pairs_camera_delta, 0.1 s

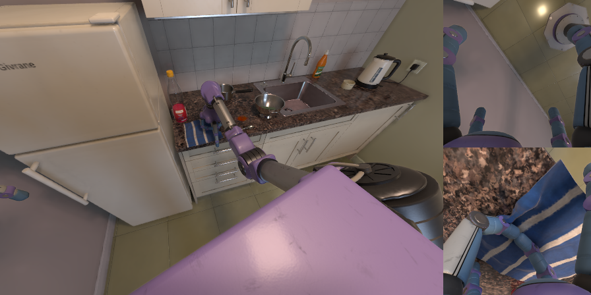R -56 -112 920, -2 60 80, -97 18 -16, 0, tips 0 -8 162, 128 0 171, -1 8 160, -128 0 171. L -563 151 304, 0 66 75, 87 -38 33, 195, tips 0 110 179, 110 0 179, 0 -110 179, -110 0 179. Camera 617, 0 -66 -75

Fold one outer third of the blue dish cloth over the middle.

R: position x=+0 y=+2 z=+2 rotation rx=-0.1 ry=+0.0 rz=+0.0 thumb thumb_x=+0 thumb_y=+15 thumb_z=-13 index index_x=-8 index_y=+0 index_z=+5 middle middle_x=+0 middle_y=-22 middle_z=-18 ring ring_x=+8 ring_y=+0 ring_z=+5 | L: position x=+0 y=+0 z=+0
